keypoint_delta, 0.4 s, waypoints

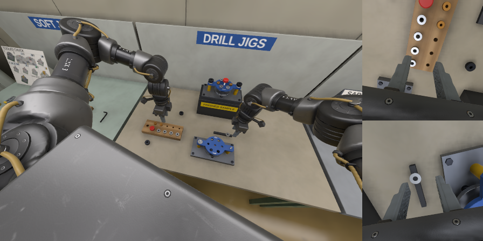R 319 618 369, -1 100 -1, -23 -1 -97, 42. L -92 536 412, 1 100 0, 22 0 98, 37. Base. Head 28 54. Camera 711, 0 81 59, 100 0 0

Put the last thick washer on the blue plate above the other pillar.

R487540523501499501500500501 L501504500500500500500500500
